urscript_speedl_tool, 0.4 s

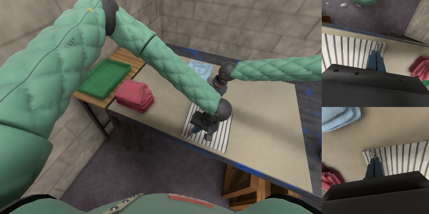R 265 619 557, -24 97 11, 88 26 -40, 1. L 164 619 334, -24 97 11, -88 -26 40, 2. Base. Head 0 52. Camera 1521, 0 79 61, 100 0 0

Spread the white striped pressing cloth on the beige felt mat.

speedl(in_tool([0.000, 0.081, 0.036, 0.40, 0.00, 0.00]), a=5) # right
rq_move(255) # right
speedl(in_tool([0.000, -0.083, 0.035, -0.41, 0.01, 0.00]), a=5) # left
rq_move(255) # left
set_base([0.000, 0.000, 0.000])
set_head([0.00, 0.00])
